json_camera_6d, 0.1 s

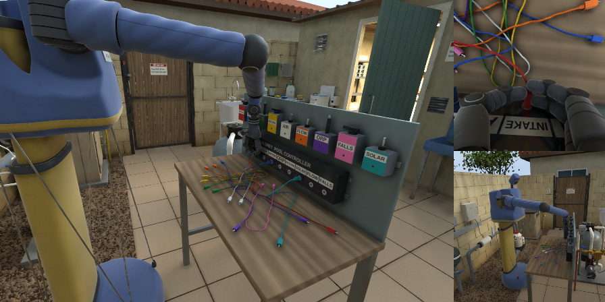R 148 21 1315, 1 94 35, -44 -31 84, 2, tips 0 -16 159, 15 4 160, -15 13 162. Base. Camera 550, 2 -94 -33
{"arm": {"position": [0.148, 0.021, 1.315], "rotation": [-0.896, 0.160, -0.414, -0.444, -0.307, 0.842], "gripper": 0.002, "thumb": [0.000, -0.016, 0.159], "index": [0.015, 0.004, 0.160], "middle": [-0.015, 0.013, 0.162]}, "base": [0.000, 0.000, 0.000]}

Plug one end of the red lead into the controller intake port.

{"arm": {"position": [0.150, 0.020, 1.316], "rotation": [-0.896, 0.159, -0.415, -0.444, -0.308, 0.841], "gripper": 0.008, "thumb": [0.000, -0.022, 0.159], "index": [0.015, 0.019, 0.160], "middle": [-0.015, 0.021, 0.160]}, "base": [0.000, 0.000, 0.000]}
